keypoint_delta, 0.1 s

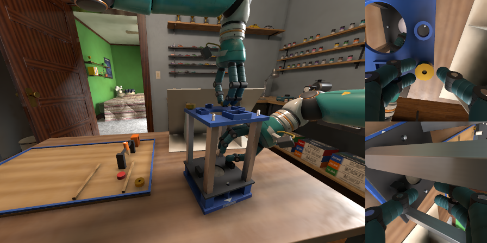R 128 188 307, -81 58 4, -58 -81 3, 21, tips 0 -19 145, 12 19 146, -12 19 146. L 124 43 359, 0 100 0, -27 0 96, 28, tips 0 23 146, 12 -22 147, -12 -22 147. Base. Head 19 17. Camera 285, 0 30 96, 100 0 0

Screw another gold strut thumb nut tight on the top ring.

R500503500505508499496495500t500493502i500500500m500500500 L499504500482500482518500513t500499500i500500500m500500500 B500500500
